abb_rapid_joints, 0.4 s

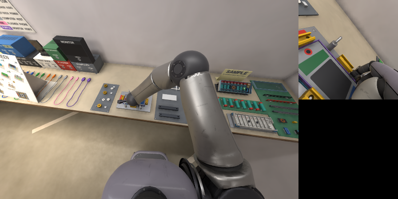R joints 119 -11 39 101 70 48 -50, 471 89 20, 1 0 -100, 99 -13 1, 45, tips 12 0 106, 13 78 106, 5 37 53, -8 36 47. Torso joints 763. Base. Head 2 58. Camera 120 2 597, 53 2 -85, 4 -100 0
MoveAbsJ [119.5,-11.5,39.1,101.5,69.7,48.3,-49.9], vmax, fine, tool0;
g_MoveTo 45.2;
Set_thumb [11.6,-0.1,105.5];
Set_index [12.5,78.0,106.1];
Set_middle [5.4,37.4,53.1];
Set_ring [-8.3,35.7,47.3];
Set_torso [762.7];
Set_base [0.0,0.0,0.0];
Set_head [2.4,57.9];

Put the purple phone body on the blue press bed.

MoveAbsJ [119.5,-11.4,39.0,101.7,69.6,48.3,-49.7], vmax, fine, tool0;
g_MoveTo 49.3;
Set_thumb [11.8,-2.4,105.5];
Set_index [12.8,80.8,106.0];
Set_middle [5.4,37.5,53.1];
Set_ring [-8.3,35.8,47.3];
